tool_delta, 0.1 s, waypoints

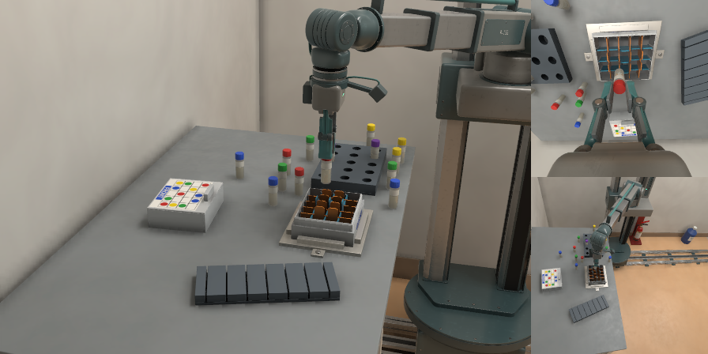R 117 466 1156, 0 100 0, -27 0 -96, 19. Base. Camera 635, 0 41 91, 100 0 0

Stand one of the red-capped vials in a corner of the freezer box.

R477556509499500501496
